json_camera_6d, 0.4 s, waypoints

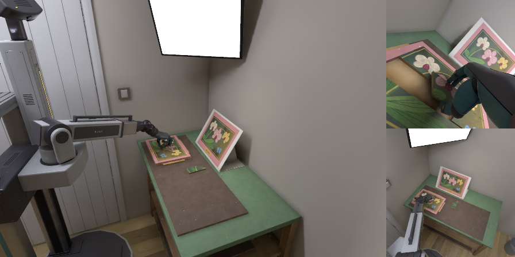R -197 122 1656, 12 88 47, 92 -28 29, 45, tips 14 15 122, 24 75 123, 7 75 123, -8 28 65, -17 31 57. Base. Camera 868, 0 -91 -42
{"arm": {"position": [-0.197, 0.122, 1.656], "rotation": [-0.384, -0.391, 0.836, 0.915, -0.280, 0.289], "gripper": 0.045, "thumb": [0.014, 0.015, 0.122], "index": [0.024, 0.075, 0.123], "middle": [0.007, 0.075, 0.123], "ring": [-0.008, 0.028, 0.065], "little": [-0.017, 0.031, 0.057]}, "base": [0.000, 0.000, 0.000]}

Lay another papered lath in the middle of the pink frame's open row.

{"arm": {"position": [-0.199, 0.125, 1.658], "rotation": [-0.382, -0.392, 0.837, 0.901, -0.358, 0.244], "gripper": 0.030, "thumb": [0.016, 0.032, 0.119], "index": [0.023, 0.066, 0.122], "middle": [0.006, 0.069, 0.121], "ring": [-0.008, 0.028, 0.064], "little": [-0.016, 0.031, 0.058]}, "base": [0.000, 0.000, 0.000]}
